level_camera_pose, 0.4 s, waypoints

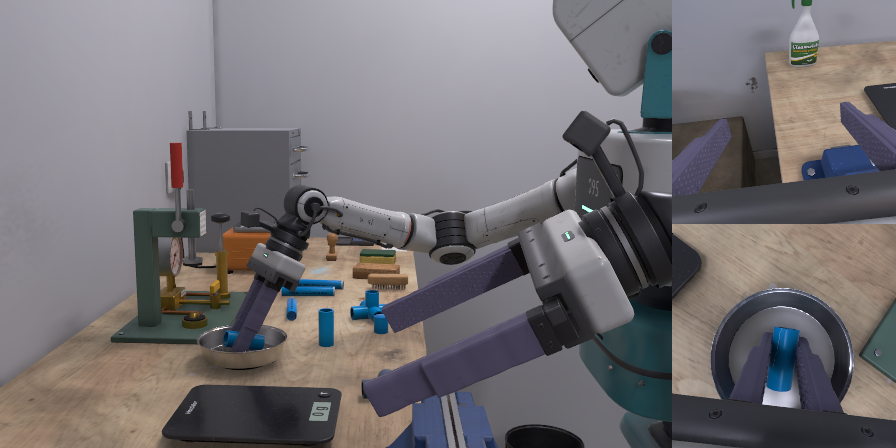R -165 384 1149, -44 87 -20, -42 0 91, 27. L 44 181 525, -86 47 19, 15 -11 98, 128. Camera 418, 0 16 99, 100 0 0
R459596537456587480458500591027 L511545381414547519515489598128

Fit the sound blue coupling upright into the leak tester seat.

R459596537456587479458500591057
